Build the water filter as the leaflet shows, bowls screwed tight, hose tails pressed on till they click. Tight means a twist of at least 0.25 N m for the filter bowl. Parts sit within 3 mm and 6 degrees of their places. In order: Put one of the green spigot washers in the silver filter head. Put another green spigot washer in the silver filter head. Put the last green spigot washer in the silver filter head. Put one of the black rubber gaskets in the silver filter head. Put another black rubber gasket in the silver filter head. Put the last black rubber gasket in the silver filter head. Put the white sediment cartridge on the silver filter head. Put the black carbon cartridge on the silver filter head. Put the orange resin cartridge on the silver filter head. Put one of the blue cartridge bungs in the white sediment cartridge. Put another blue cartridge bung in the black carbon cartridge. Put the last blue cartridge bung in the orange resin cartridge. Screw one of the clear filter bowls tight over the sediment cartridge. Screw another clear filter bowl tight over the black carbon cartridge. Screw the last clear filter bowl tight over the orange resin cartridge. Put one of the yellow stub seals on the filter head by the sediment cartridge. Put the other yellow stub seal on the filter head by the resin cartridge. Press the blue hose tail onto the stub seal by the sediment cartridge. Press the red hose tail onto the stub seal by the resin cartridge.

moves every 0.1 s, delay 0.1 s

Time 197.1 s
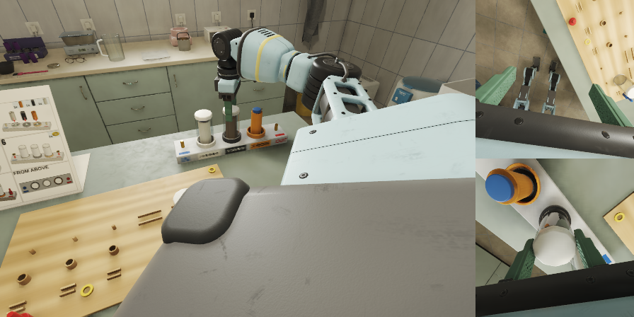C540 R493599424500600501490501400068e547552370 L424554266500600500533500594110e415531197 E430540

R500500500499454500500
R500500500499448500500
R500500500499447501500
R500500500499447501500
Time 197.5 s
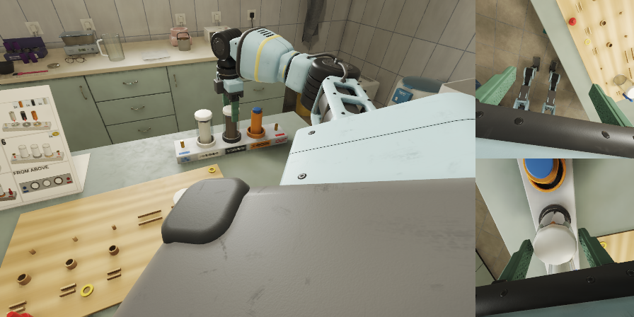C540 R492599424500600500556500417063e547552370 L424554266500600500533500594110e415531197 E430540

R500500500500447500500
R500500500500447500500
R500500500499447500500
R500500500499447500500
